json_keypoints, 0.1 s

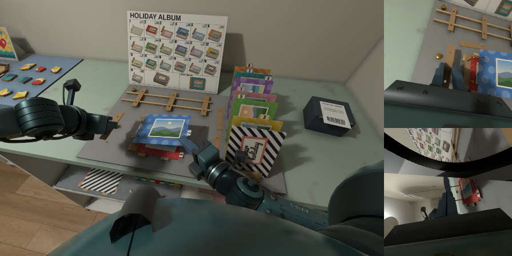R 388 -68 88, 90 41 -11, -6 -14 -99, 1. L 511 142 87, 58 -28 -77, -43 -90 0, 20. Base. Head -14 49. Camera 105 -19 470, 64 -16 -75, -25 -97 0
{"right": {"points": [279.9, -117.8, 101.8, 388.8, -66.6, 98.7, 387.6, -69.5, 78.1]}, "left": {"points": [441.5, 175.5, 178.7, 502.4, 124.6, 86.5, 519.5, 160.3, 86.6]}, "base": [0.0, 0.0, 0.000], "head": [-0.248, 0.849]}

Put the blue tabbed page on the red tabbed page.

{"right": {"points": [284.0, -109.6, 101.7, 393.0, -58.5, 98.3, 391.8, -61.2, 78.5]}, "left": {"points": [441.5, 175.6, 178.7, 506.6, 133.5, 86.6, 515.3, 151.6, 86.6]}, "base": [-0.1, 0.1, 0.000], "head": [-0.246, 0.847]}
